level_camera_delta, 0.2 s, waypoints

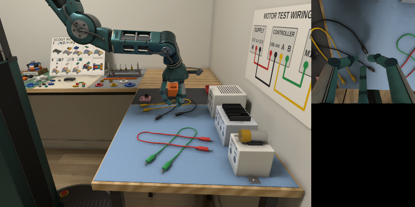R 68 305 735, 0 100 0, -52 0 -85, 26, tips 0 -22 152, 18 11 152, -18 11 152. Base. Camera 364, -1 39 92, 100 3 0

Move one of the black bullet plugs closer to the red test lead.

R512540499500498500501t500500500i501501500m499501500
